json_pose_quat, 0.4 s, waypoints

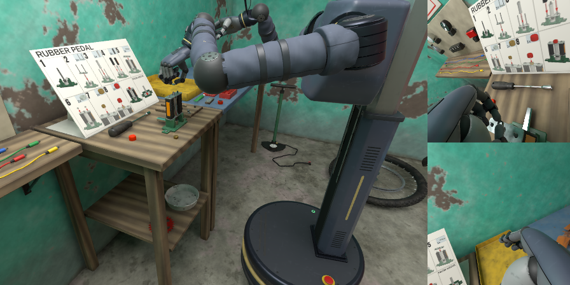R 512 -286 1090, 65 50 -57, 64 -76 7, 96, tips 15 -12 123, 21 106 124, 4 106 125, -13 107 122, -28 104 102. L 573 59 949, 0 -1 -100, -84 -55 0, 0, tips 17 -35 106, 19 -56 107, 7 -45 65, -10 -42 58, -22 -41 52. Base. Camera 271 870 1190, 16 -86 -48, -98 -20 3
{"right": {"position": [0.512, -0.286, 1.090], "rotation": [0.129, -0.827, -0.319, -0.445], "gripper": 0.096, "thumb": [0.015, -0.012, 0.123], "index": [0.021, 0.106, 0.124], "middle": [0.004, 0.106, 0.125], "ring": [-0.013, 0.107, 0.122], "little": [-0.028, 0.104, 0.102]}, "left": {"position": [0.573, 0.059, 0.949], "rotation": [0.002, 0.879, -0.476, 0.003], "gripper": 0.000, "thumb": [0.017, -0.035, 0.106], "index": [0.019, -0.056, 0.107], "middle": [0.007, -0.045, 0.065], "ring": [-0.010, -0.042, 0.058], "little": [-0.022, -0.041, 0.052]}, "base": [0.000, 0.000, 0.000]}

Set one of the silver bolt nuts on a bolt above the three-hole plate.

{"right": {"position": [0.511, -0.286, 1.089]}, "left": {"position": [0.575, 0.103, 0.938], "rotation": [0.001, 0.933, -0.359, -0.003], "gripper": 0.001, "thumb": [0.019, -0.038, 0.104], "index": [0.019, -0.053, 0.106], "middle": [0.007, -0.043, 0.066], "ring": [-0.010, -0.041, 0.057], "little": [-0.021, -0.040, 0.053]}}
